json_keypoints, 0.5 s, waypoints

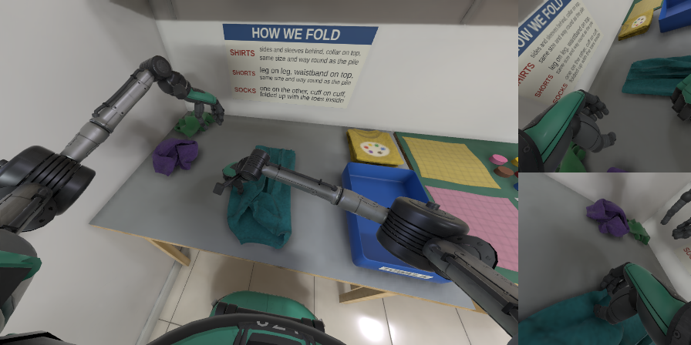R 474 160 17, 1 0 -100, 65 76 1, 34, tips 15 22 125, 21 71 126, 4 71 126, -13 72 121, -28 74 109. L 635 266 166, 0 0 -100, -71 71 0, 36, tips 15 -21 124, 21 -72 125, 4 -73 125, -12 -73 121, -27 -75 109. Base. Head 9 43. Camera 131 13 522, 64 11 -76, 15 -99 -2
{"right": {"points": [472.1, 159.1, 136.8, 456.0, 139.0, 16.5, 491.0, 180.2, 17.1], "thumb": [15.3, 22.3, 124.8], "index": [21.3, 71.2, 125.6], "middle": [4.0, 71.5, 125.6], "ring": [-12.5, 71.8, 121.5], "little": [-27.9, 74.3, 109.5]}, "left": {"points": [635.3, 265.9, 286.1, 615.0, 285.5, 166.2, 654.6, 245.7, 166.1], "thumb": [15.4, -21.4, 124.4], "index": [21.0, -72.4, 125.3], "middle": [3.7, -72.6, 125.2], "ring": [-12.1, -72.5, 121.4], "little": [-27.3, -75.1, 109.0]}, "base": [0.0, 0.0, 0.000], "head": [0.151, 0.751]}

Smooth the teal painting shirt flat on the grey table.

{"right": {"points": [472.0, 158.5, 133.0, 459.6, 142.5, 12.7, 487.7, 175.5, 13.2], "thumb": [14.9, 28.2, 124.6], "index": [21.3, 65.2, 125.6], "middle": [4.0, 65.5, 125.6], "ring": [-12.5, 66.8, 121.5], "little": [-27.9, 69.3, 109.5]}, "left": {"points": [635.4, 266.0, 286.1, 614.9, 285.7, 166.1, 654.8, 245.7, 166.0], "thumb": [15.4, -21.5, 124.4], "index": [20.9, -72.7, 125.1], "middle": [3.7, -72.7, 125.2], "ring": [-13.0, -72.3, 121.7]}, "base": [-0.1, 0.0, 0.000], "head": [0.149, 0.750]}
